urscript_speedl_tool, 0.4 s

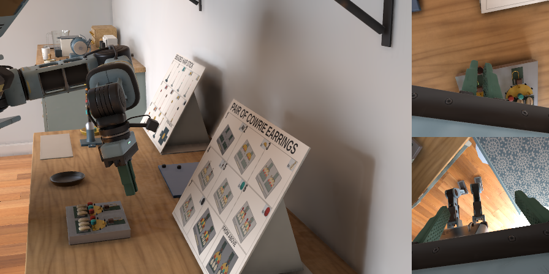R -459 278 1005, 0 100 0, -25 0 -97, 110. L -179 461 1290, 21 98 -3, -16 1 -99, 11. Base. Camera 530, 0 26 97, 100 2 0

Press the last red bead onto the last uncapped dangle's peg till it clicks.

speedl(in_tool([0.000, 0.000, 0.000, 0.00, 0.00, 0.00]), a=5) # right
rq_move(0) # right
speedl(in_tool([-0.076, 0.232, 0.006, -0.11, -0.02, 0.49]), a=5) # left
rq_move(255) # left
set_base([0.000, 0.000, 0.000])
